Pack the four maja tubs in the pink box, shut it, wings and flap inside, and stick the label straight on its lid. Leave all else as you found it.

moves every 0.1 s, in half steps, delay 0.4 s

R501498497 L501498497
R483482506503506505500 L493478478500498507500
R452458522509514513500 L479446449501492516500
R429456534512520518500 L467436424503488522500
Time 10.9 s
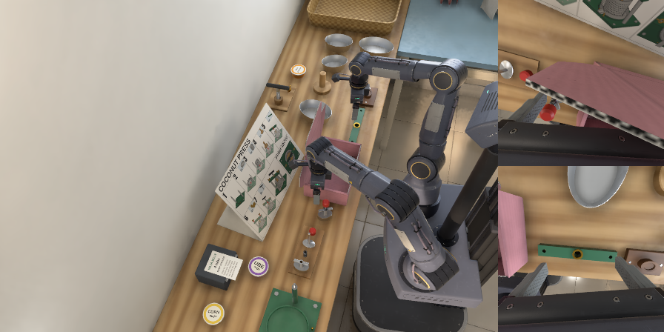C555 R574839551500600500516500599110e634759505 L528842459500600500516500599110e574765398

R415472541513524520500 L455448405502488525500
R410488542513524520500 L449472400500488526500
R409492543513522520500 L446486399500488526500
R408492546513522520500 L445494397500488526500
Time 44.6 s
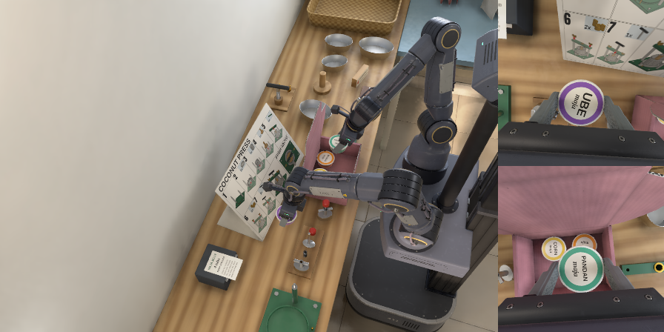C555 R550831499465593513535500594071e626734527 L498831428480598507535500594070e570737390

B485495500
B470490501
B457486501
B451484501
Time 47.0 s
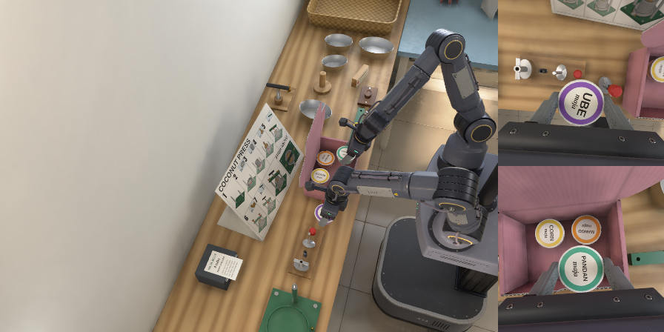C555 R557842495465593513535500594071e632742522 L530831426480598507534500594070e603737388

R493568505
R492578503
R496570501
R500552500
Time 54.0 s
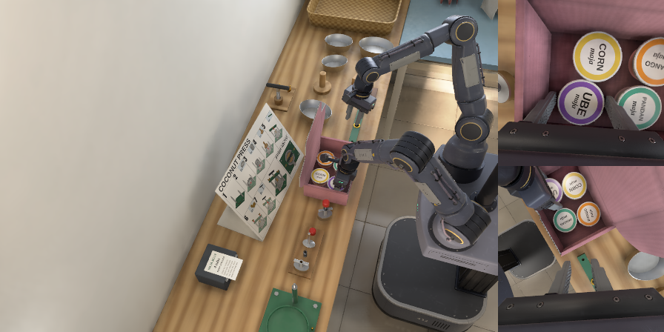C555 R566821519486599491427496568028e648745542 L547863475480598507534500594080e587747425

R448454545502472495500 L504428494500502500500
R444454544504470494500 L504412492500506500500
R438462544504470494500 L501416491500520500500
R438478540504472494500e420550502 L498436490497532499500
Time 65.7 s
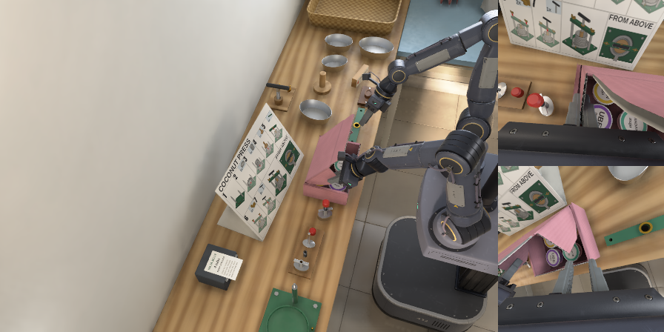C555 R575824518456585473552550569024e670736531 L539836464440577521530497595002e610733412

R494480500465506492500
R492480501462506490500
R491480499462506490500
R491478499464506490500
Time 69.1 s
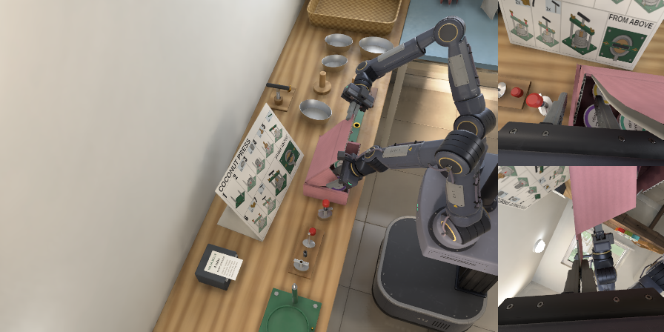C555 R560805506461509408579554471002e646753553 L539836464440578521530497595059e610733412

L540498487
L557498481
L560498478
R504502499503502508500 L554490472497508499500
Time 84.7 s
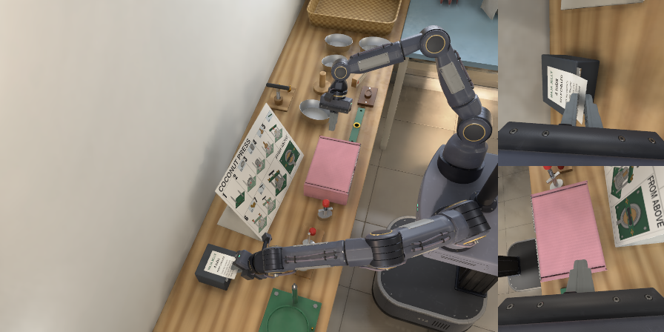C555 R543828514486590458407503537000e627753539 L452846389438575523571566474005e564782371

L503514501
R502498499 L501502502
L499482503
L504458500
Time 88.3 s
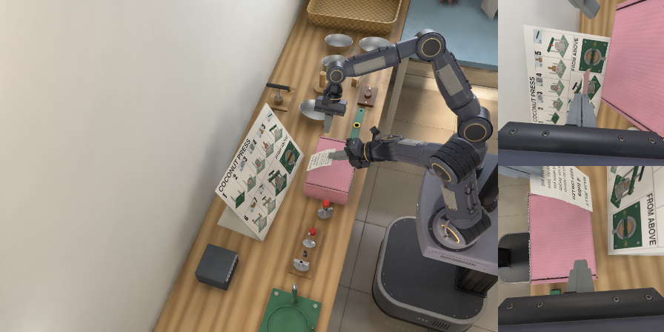C555 R541828513486590460406500533000e625753538 L545821483417547529544588484000e605735414

L501498497
hold
hold
hold
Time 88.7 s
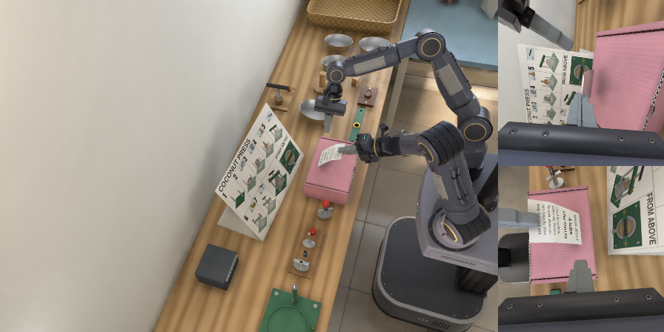C555 R541828513486590460406500533000e625753538 L550827489416545529543589485000e603738424

L500500496
hold
hold
L501498497
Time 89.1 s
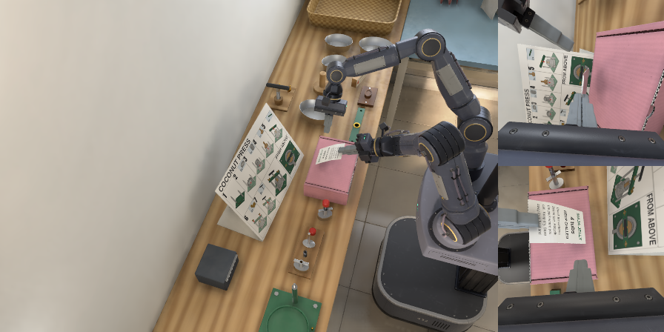C555 R541828513486590460406500533000e625753538 L550827489416546530543589485000e603738424

hold
R500500496 L503506497
R498504488 L508524497
R494510477 L511540496
R487518460 L516544492
R482528447 L520542491
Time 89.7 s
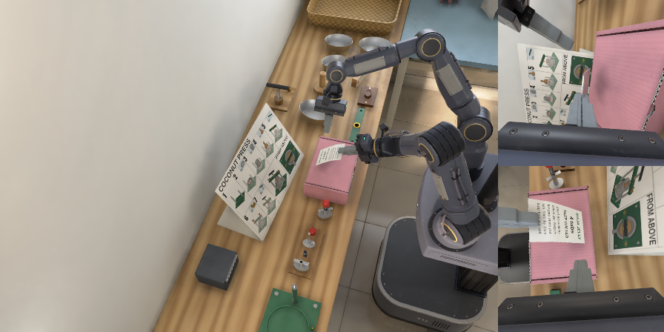C555 R541828513486590460406500533000e625753538 L550827488416546530543589485000e603738424

R482538439 L521538492
R480544441 L517536494
R485544452 L511530496
R491538469 L507524495
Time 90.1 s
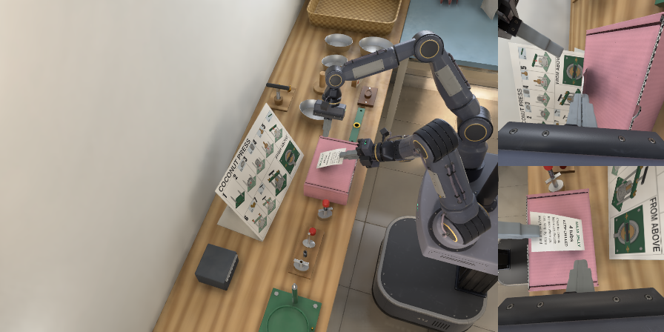C555 R538832505486590460406500533000e621755536 L553836487416546530543589485000e600742431

R498532482 L505514496
R499524492
R500518496
R502514499
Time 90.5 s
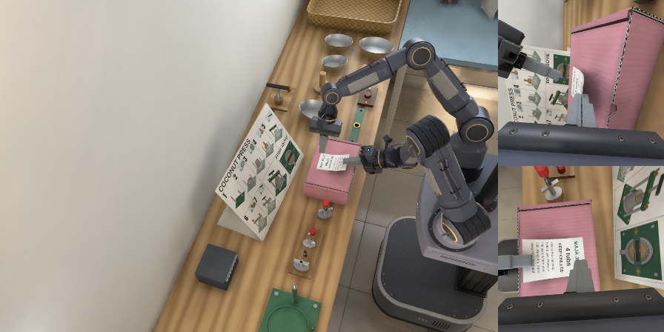C555 R535842495486591460406500533000e614759532 L555843487416546530543589485000e598745437

hold
hold
R500502500 L502496499500500500512
L502494499
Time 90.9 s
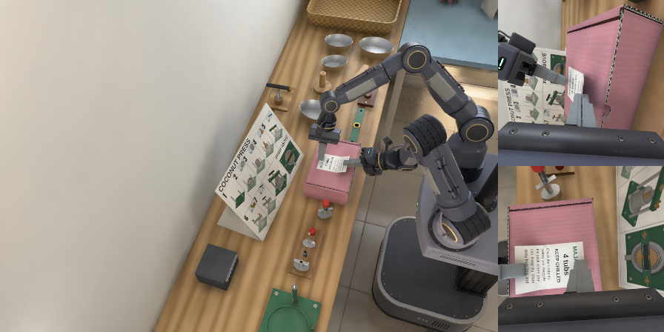C555 R535846494486590460406500533000e613760532 L555844486416546530543589485000e597746438

L502492499
L506492498
L523494492
L542496480
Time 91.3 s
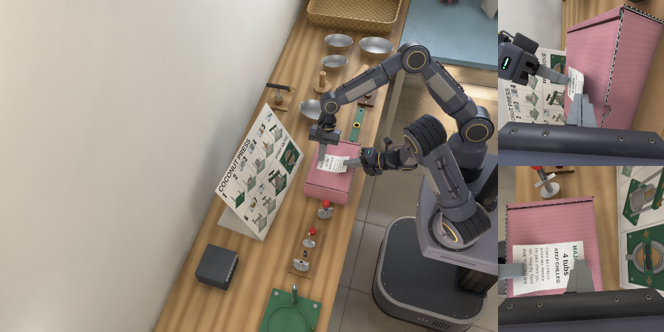C555 R535846494486590460406500533000e613761532 L555844486416546530543589485000e597746437

L555500454497498491500
L556508432493498481500
L528528426493500475500
L495546434490500474500
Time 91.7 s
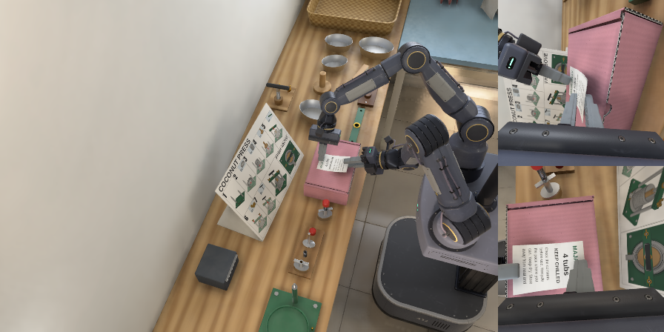C555 R535846494486590460406500533000e613761533 L560843485416546530543589485012e600744437

L477540455492500479500
R504504499 L479522482497500491500
R519504493 L487508494499500496500
R539504485
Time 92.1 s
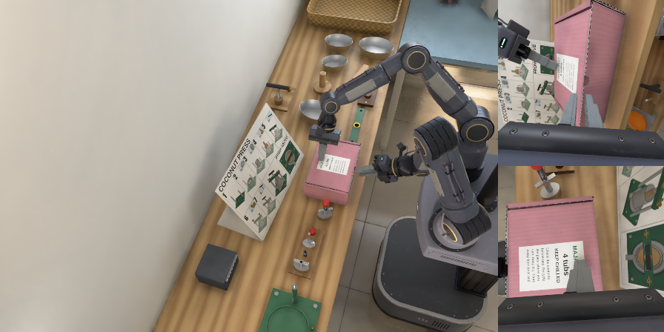C555 R535846494486590460406500533000e613761533 L567847472423558527555581481012e599741427

R558506479
R567506473
R565506474
R565506474
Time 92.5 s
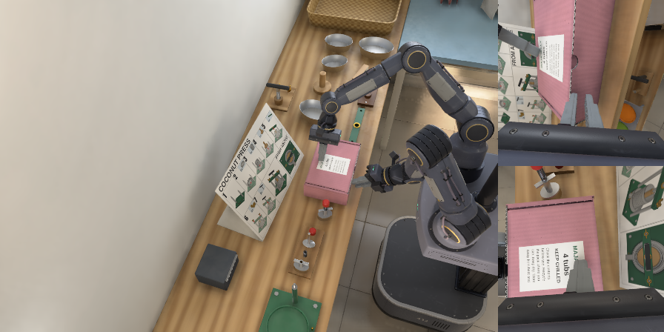C555 R537846493485590460406499534000e615758533 L563851468428564525561576479012e596741424

R556504477
R546504481
R526504490
hold
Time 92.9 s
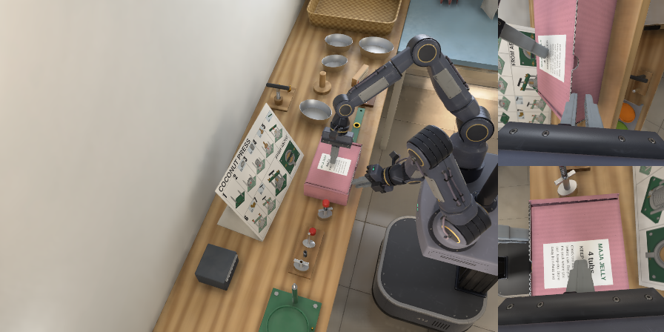C555 R550847489485590460406499534000e622752533 L563851468428564526561577479012e596741424

hold
hold
R503474497499500498540 L513482495500500500538
R503446501500500500540 L526462488
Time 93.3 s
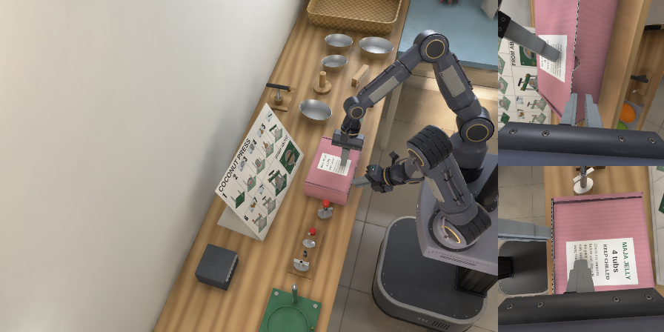C555 R555847487485590460406499534000e625750533 L563851468428564525561577479012e596741424

R505418519501500502540 L528436471
R511412541500500500540 L518422455
R515416563500500500530 L499420441
R519428580 L480428429
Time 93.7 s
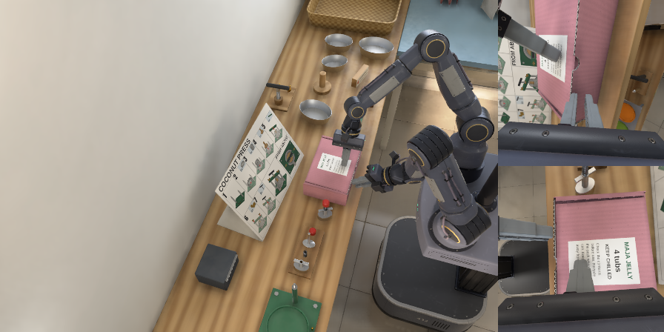C555 R555844487486590460406500534000e628748533 L564849467428564525561577479012e600738420

R522442594 L465440417
R523458590 L462452420
R515478558 L474472448
R506492523 L491488480
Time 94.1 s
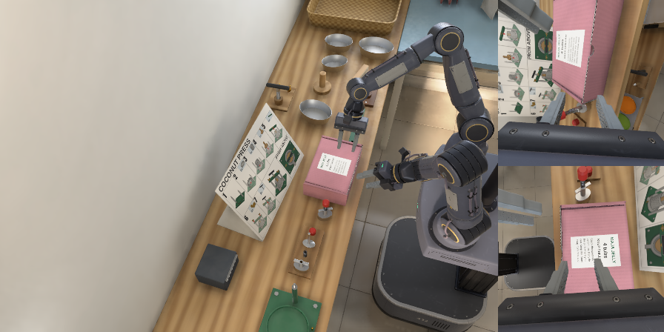C555 R558825500485590460406499534050e640744535 L565831455428564526561577479050e615733391

hold
hold
hold
hold
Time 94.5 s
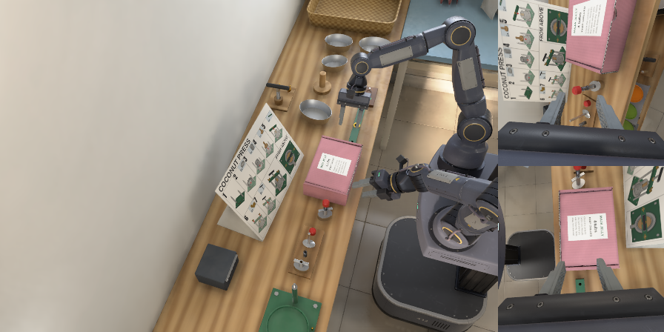C555 R561819512485590460406500534050e645743538 L560825444428564526561576479050e626735375

R501498497
R500498496 L504500500
hold
hold
hold
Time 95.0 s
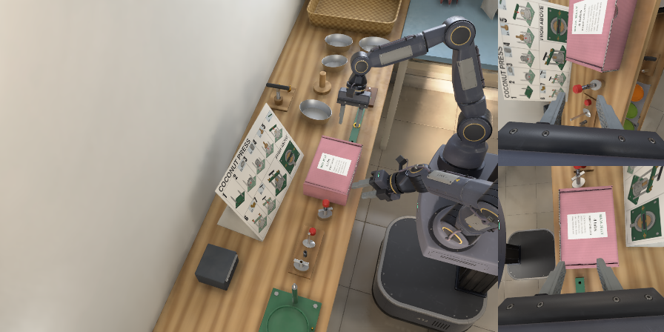C555 R561819512485590460406500534050e645743538 L560825444428564526561577479050e626735376

hold
hold
hold
hold
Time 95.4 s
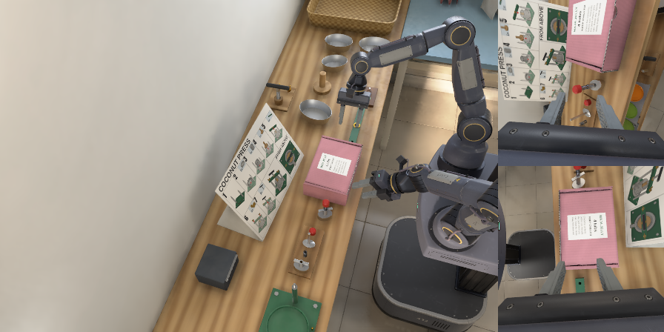C555 R561819512485590460406500534050e645743538 L560825444428564526561577479050e626735376

hold
hold
hold
hold
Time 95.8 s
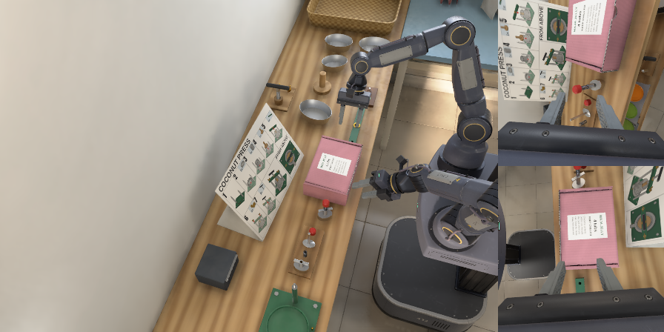C555 R561819512485590460406500534050e645743538 L560825444428564525561577479050e626735376

hold
hold
hold
hold
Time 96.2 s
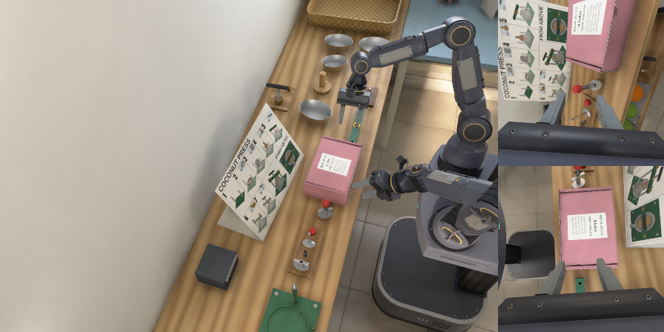C555 R561819512485590460406500534050e645743538 L560825444428564525561577479050e626735376

done
